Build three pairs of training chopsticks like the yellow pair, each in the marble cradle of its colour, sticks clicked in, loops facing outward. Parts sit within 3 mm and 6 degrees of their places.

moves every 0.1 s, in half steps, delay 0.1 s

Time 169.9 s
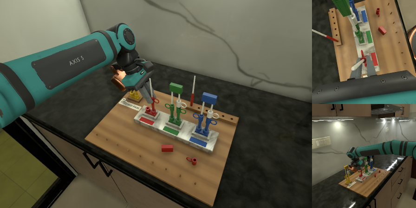C546 R488616366537591480451501413014

R497504499
R499498498
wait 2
R499498498500500500510
hold
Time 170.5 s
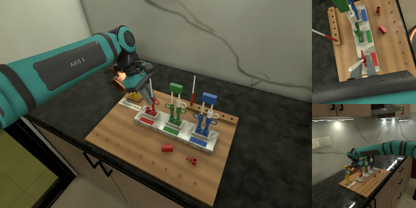C546 R488617366537591480451501413014

hold
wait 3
R497490499
R497478499
R499450498
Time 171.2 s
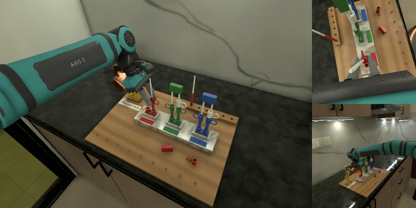C546 R488617366537591480451501413024

R499420498
R499386498
R496366500
R484364509500498500500
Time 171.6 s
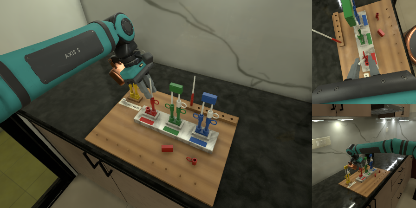C546 R488608366537591480452501413024

R468384520499496503503
R440448540500490504500
R418518558501486506500
R403574569501482506500
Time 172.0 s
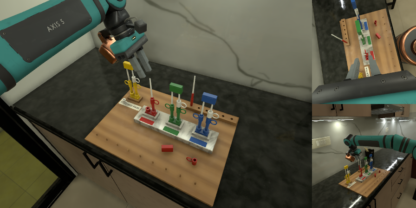C546 R484586369536591481453500411027

R401592571503482505500
R402596569503482505500
R406596564503484507500
R415606557503484507500
